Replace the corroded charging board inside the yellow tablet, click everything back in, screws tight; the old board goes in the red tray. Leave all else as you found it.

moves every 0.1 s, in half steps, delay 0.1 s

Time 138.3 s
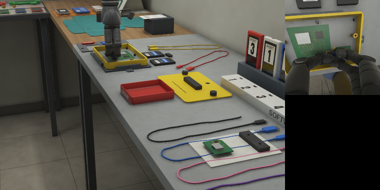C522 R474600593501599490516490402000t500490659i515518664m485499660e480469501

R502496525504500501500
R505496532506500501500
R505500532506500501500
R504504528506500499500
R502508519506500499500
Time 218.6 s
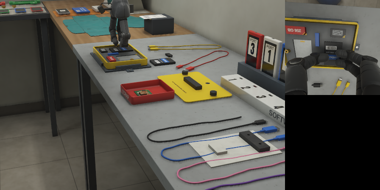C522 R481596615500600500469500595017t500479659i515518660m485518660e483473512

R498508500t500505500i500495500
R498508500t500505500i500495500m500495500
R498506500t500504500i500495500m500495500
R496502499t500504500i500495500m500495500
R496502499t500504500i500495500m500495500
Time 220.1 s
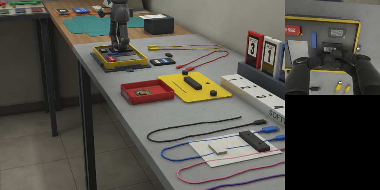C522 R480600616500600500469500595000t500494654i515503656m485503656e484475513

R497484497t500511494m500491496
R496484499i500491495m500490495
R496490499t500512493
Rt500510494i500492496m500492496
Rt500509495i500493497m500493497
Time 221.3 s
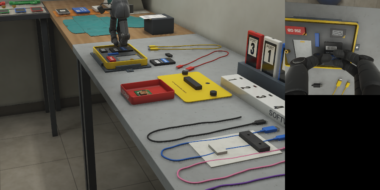C522 R481596615500600500469500595013t500481659i515517661m485517661e483473512

Rt500485502
R498494500m500507500
Rt500498500m500502500
Ri500501500
Rt500501500
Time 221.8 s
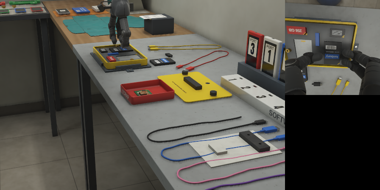C522 R481595616500600500469500595054t500461663i515537664m485538664e482472512

hold
hold
R499502498t500505496i500495496m500494496
R499508498t500511496i500488496m500487496
Ri500488497
Rt500507499i500490499m500489499
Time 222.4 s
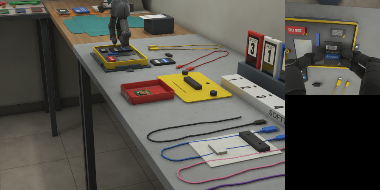C522 R481595615500600500469500595048t500465661i515535662m485534662e483473512

Ri500493500m500495500
R497498497t500507500i500495500m500495500
Rt500503500i500495500m500495500
Rt500503500i500496500
Rt500503500
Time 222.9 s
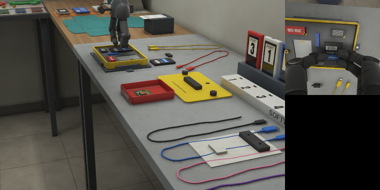C522 R481596615500600500469500595021t500477659i515521660m485520660e483473512

Rt500504500
Rt500501499i500498499m500498499
R498500501t500502500i500497500m500497500
R498504501t500504500i500495500m500495500
R498506501
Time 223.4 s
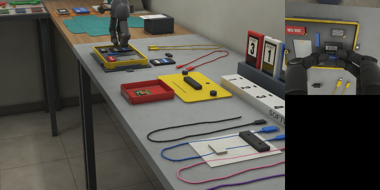C522 R481597615500600500469500595015t500480658i515517660m485517659e483473512

R496506499t500504500i500495500m500495500
R497504497t500504500i500495500m500495500
R497504497t500504500i500495500m500495500
R498510500t500504500i500495500m500495500
R498520500t500504500m500497500
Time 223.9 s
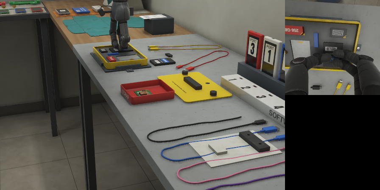C522 R481599615500600500469500595002t500486659i515510660m485510660e483474513

R499532498t500504500
R499542496
R499542496e515530506
R499538494
R499526494
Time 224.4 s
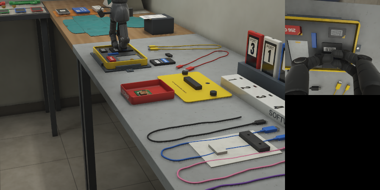C522 R480600616500600501469500595000t500490655i515506657m485506657e484475514

R500510492
R499498494t500499502i500501502m500501502
R499490494t500505497i500495498m500495498
R499486496t500512492i500489494m500489494
R497484497t500514491i500488493m500488494
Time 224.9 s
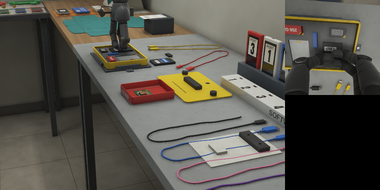C522 R481599616500600500469500595000t500492657i515506658m485506658e484475513

hold
Ri500490495m500490495
Rt500512493m500490495
Rt500511493
Rt500509495i500492496m500492496
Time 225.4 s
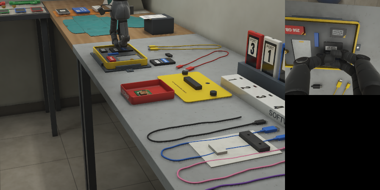C522 R481598615500600500469500595000t500495656i515503658m485503657e483474512

R496496499t500507496i500494497m500494497
R496490501t500496500i500505501m500505501
R498484501t500478505i500523505m500523505
R498482500t500473506i500530506m500530506
R498486500t500472505i500528504m500528504
Rt500484502
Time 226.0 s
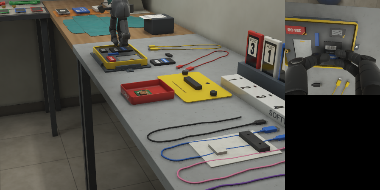C522 R481596616500600500469500595011t500482659i515515661m485515661e483473512

hold
hold
R496496499
Rt500501500
hold
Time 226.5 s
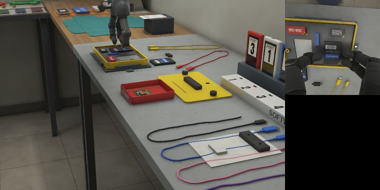C522 R481595616500600500469500595054t500461662i515537664m485537664e483473512

Ri500499500
hold
R498494500500498500500
R500482498500486500500
R506472493500470498500
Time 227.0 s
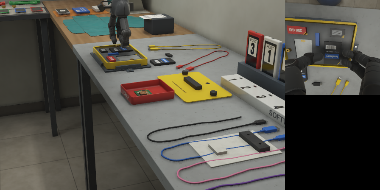C522 R481594616500600500467500595053t500462662i515537664m485537664e483473512

R520476486500446500500e487476487
R532488477500424500500e487480485
R541494475502414500500e492488482
R541498473500412500500e494494480
R541496475500412500500e495492486
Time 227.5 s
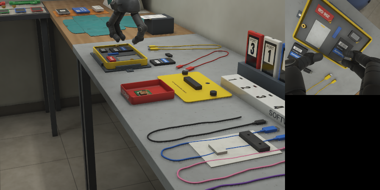C522 R489591611500600500420499560053t500462662i515537664m485537664e479468508

R539498474500412500500
R541496475500412498500
R540498472500410498500
R539496474500412500500
R541496475500412500500
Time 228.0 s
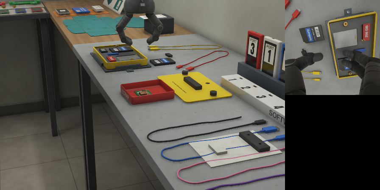C522 R500591604500600500401500484053t500462662i515537664m485537664e477464504

R539496474502412499500
R539496474502412499500
R541496473500410500500
R541496473500410500500
R539500474500408498500
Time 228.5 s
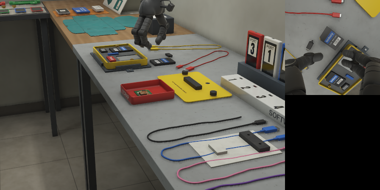C522 R511591598499600500444499417053t500462662i515537664m485537664e473459503

R537508476502408499500
R532518479500408500500
R520530484500414500500
R506532493500430498500
R499526498502458499500
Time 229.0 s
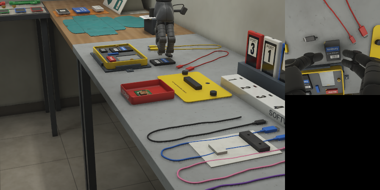C522 R519596593499600500520500402053t500462662i515537664m485537664e470455507

R496516499
hold
R496500499
hold
hold
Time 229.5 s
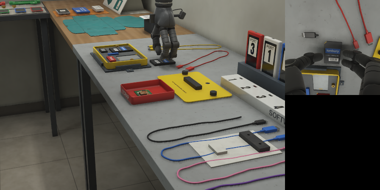C522 R519600593500600500532500405053t500462662i515537664m485537664e471455508

R498498500
hold
hold
hold
R499506498
R499514498
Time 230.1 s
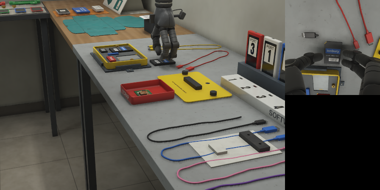C522 R519600593500600500532500405053t500462662i515537664m485537664e471456508

R499518498
R498512500
R496506499
R496502499
hold
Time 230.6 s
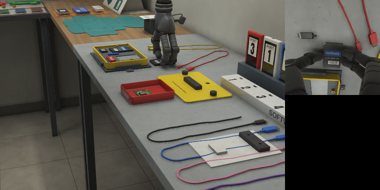C522 R520604593500600500531500405053t500462662i515537664m485537664e472458509

hold
hold
Rt500504496i500495496m500494496
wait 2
Rt500497503i500502501m500495500
Rt500501502i500497499m500497499
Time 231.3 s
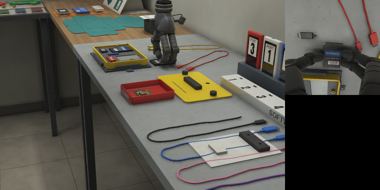C522 R520604593500600500531500405046t500465659i515533660m485533660e473458509

Rt500510499i500491497m500492497
Rt500511497
R498498500498502500500t500512495i500490497m500491497
Rt500512494m500490496
Rt500513494
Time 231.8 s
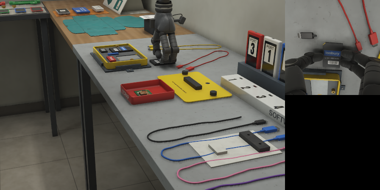C522 R520604593500600500531500405046t500464661i515532660m485532661e473458509

Ri500489496m500489496
R499496498
Rt500514494i500488496
hold
R496486499t500515493m500488495
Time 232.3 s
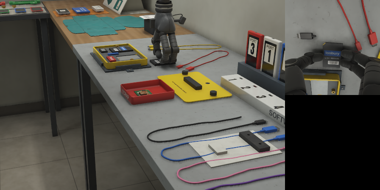C522 R520604592500600500531500405046t500464661i515533660m485532661e473458509

R496470499
R492450500t500516493i500487495m500487495
R484432500e492492473
R459434500t500517492i500486495m500486495e496502458
R424458498
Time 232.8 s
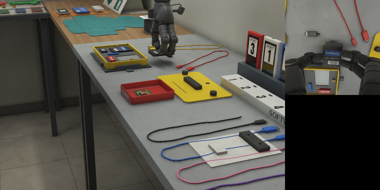C522 R517594593500600500531500405046t500464661i515533660m485532661e470454506

R404482497t500519491m500485494
R402492497i500485495
R410498497
R422500498
R443510499t500520490i500484494m500484494
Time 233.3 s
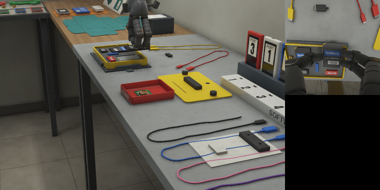C522 R495591592501600500531500405046t500464661i515532661m485532661e466452498

R466522498
R484528498
R494524499
R496512499502498500500
R496502499
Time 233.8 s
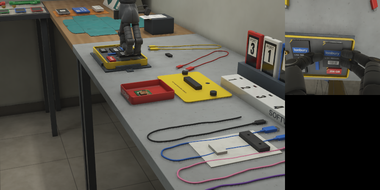C522 R489597592500600500531500405046t500464661i515532661m485532661e468454498

hold
R498496500
hold
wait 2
R498500500
R500502500
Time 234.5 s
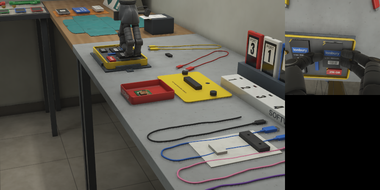C522 R489597592500600500531500405046t500464661i515532661m485532661e468455497

R500504500
R498504500
R496502499
R498502500
R498508500
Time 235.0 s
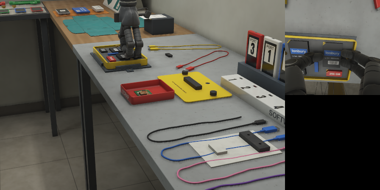C522 R489599592500600500531500405046t500464661i515533661m485532661e469455498

R498514500
R498520500
R498522500t500519492i500483493m500483493
hold
hold
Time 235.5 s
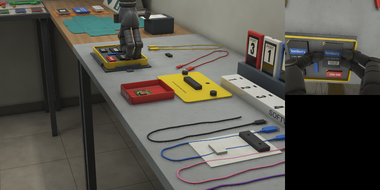C522 R489599592500600500531500405047t500464659i515533660m485533660e470456499

R498512500
R498504500
R498498500
R498496500
R498494500
